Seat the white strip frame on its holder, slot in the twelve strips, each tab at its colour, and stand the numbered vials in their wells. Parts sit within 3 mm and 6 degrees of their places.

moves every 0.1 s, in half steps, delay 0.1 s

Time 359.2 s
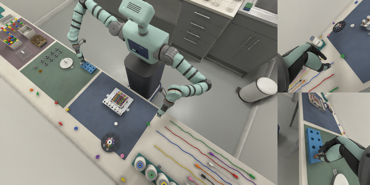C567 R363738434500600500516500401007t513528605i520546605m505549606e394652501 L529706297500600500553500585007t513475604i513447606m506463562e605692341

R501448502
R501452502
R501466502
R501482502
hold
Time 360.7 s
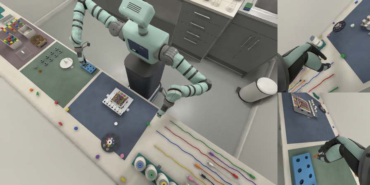C567 R380722408500600502498502400007t513528605i520546605m505549606e393650499 L529706297500600500553500585007t513475604i513447606m506463562e605692341

R556496414498518501500
R556496414498518501500
R559496415500518500500
R559496415500518500500
R558498416498518501500
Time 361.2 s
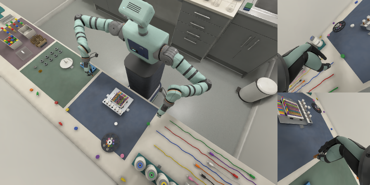C567 R396722384499600502482502402007t513528605i520546605m505549606e379673480 L529706297500600500553500585007t513475604i513447606m506463562e605692341

R558498416498518501500
R559496418500516500500
R559498418500516500500
R559498418500516500500
R559498418500516500500
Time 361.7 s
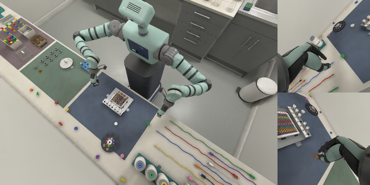C567 R412722359499600503466503406007t513529605i520546605m505549606e378684446 L529706297500600500553500585007t513475604i513447606m506463562e605692341

R558498416500518500500
R556498417499518498500
R556498420499516498500
R556498417500516500500
R555502419500516500500
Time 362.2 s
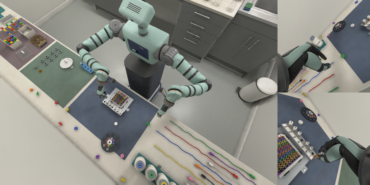C567 R428722335499600504451504413007t513529605i520546605m505549606e390684415 L529706296500600500553500585007t513475604i513447606m506463562e605692341

R551516424499516498500
R545532435497516500500
R526544463497510500500
R505546491
R495532504t499506498
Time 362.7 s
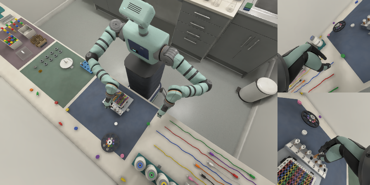C567 R439730318500600505441504419007t513529605i520546605m505549606e408685397 L529706296499600500553500585007t513475604i513447606m506463562e605692341

Rt499505498
R498500504
hold
hold
hold
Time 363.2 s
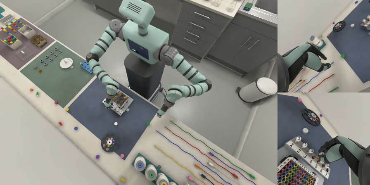C567 R439733318500600504441503419007t512528604i520546605m505549606e409688397 L529706296499600500553500585007t513475604i513447606m506463562e605692341

hold
hold
R498496504
R497496505
hold
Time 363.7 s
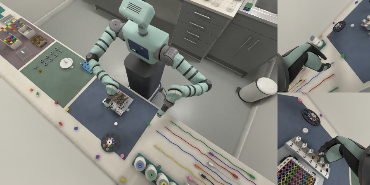C567 R438733318500600504441503419007t512528604i520546605m505549606e408688397 L529706296500600500553500585007t513475604i513447606m506463562e605692341

hold
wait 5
R500498503498500501500
R503500503497500503500
R503500503497500503500
R501498504496500501500
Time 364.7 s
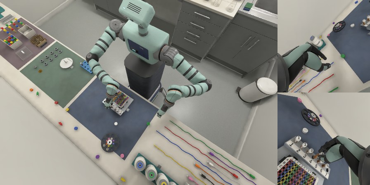C567 R439734319499600503441502419007t512528604i520546605m505549606e408688398 L529706296500600500553500585007t513475604i513447606m506463562e605692341

R501500504496500501500
R500500503497500503500
R501500504497500503500
R501502504
R500506503
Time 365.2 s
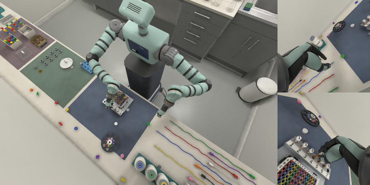C567 R439735319497600500441498419007t512528604i520546605m505549606e408689398 L529706296500600500553500585007t513475604i513447606m506463562e605692341

R500512503
R500518503
R500516503
R500512503
R500508503
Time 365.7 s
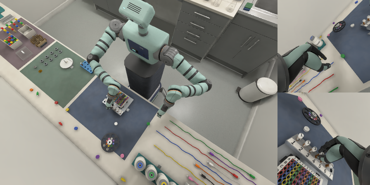C567 R439739319497600500441498419007t512528604i520546605m505549606e408692398 L529706296500600500553500585007t513475604i513447606m506463562e605692341

R500502503
Rt501505499
R500498503
hold
hold
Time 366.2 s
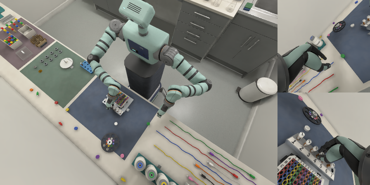C567 R439740319497600500441498419007t513528604i520546605m505549606e409693398 L529706296500600500553500585007t513475604i513447606m506463562e605692341

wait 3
R500498503
hold
hold
Rt500503499i500499499m500498499
R500496503t500499500i500500501m500499500
Ri500501500m500501500
Rt500499500i500502500m500502500
Rt500498500i500503500m500503500
Rt500497500i500504500m500503500
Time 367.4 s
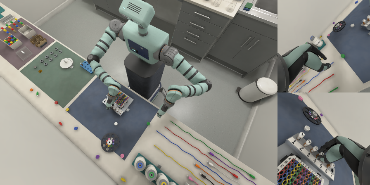C567 R439740319497600500441498419010t513526605i520547605m505550606e409693398 L529706296500600500553500585007t513475604i513447606m506463562e605692341

Rt500495500i500508500m500506500
Rt500497500
hold
R500494503
R500482503500500497500m500500499
